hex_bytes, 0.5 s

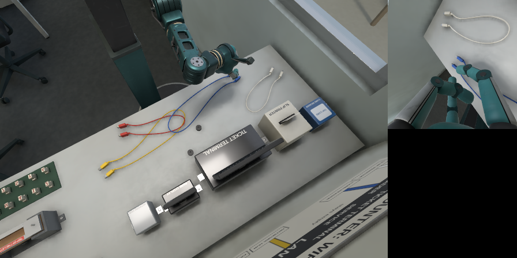R 120 661 519, 43 82 39, -61 58 -55, 27, tips 0 29 107, 15 9 153, -15 9 153. Base. Camera 798, -4 93 37, 100 5 0

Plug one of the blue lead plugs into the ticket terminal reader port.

7FF925998800800800D1E800800800800800800800800800800800800
